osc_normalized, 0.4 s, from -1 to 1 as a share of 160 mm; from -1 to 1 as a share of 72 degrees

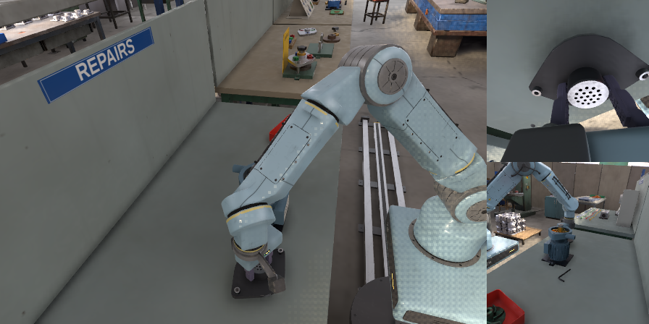R 510 278 57, 0 1 -100, -49 -87 -1, 46. Camera 388 629 648, 26 -75 -61, -96 -29 -6

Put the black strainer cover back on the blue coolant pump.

[0.004, -0.057, 0.388, -0.002, 0.004, 0.078, 0.18]
